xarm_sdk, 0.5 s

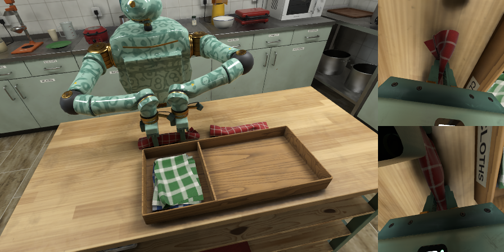R 475 -47 16, -2 1 -100, 100 -1 -2, 20. L 471 71 16, -1 0 -100, 100 -4 -1, 11. Base. Camera 1121 11 606, -77 11 -63, 19 98 -6
right.set_servo_cartesian([474.5, -47.4, 16.3, -179.1, -0.5, 89.5])
right.set_gripper_position(156)
left.set_servo_cartesian([470.5, 71.0, 15.9, -179.6, 0.3, 88.0])
left.set_gripper_position(88)
base.move(0.0, 0.0, 0.0)

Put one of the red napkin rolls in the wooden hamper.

right.set_servo_cartesian([474.7, -47.3, 36.1, -179.2, -0.5, 89.1])
right.set_gripper_position(133)
left.set_servo_cartesian([470.2, 70.9, 35.7, -179.5, 0.3, 88.5])
left.set_gripper_position(69)
base.move(0.1, 0.0, 0.0)
